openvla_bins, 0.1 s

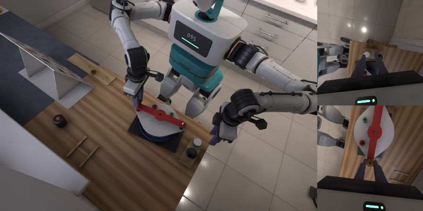R -91 -17 793, -8 53 84, -39 76 -52, 27. L 217 129 712, -8 53 84, -26 81 -53, 34. Base. Camera 1647, 8 -53 -84

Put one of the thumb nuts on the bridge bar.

128 130 131 128 128 129 0 128 128 128 128 128 128 67 128 128 128
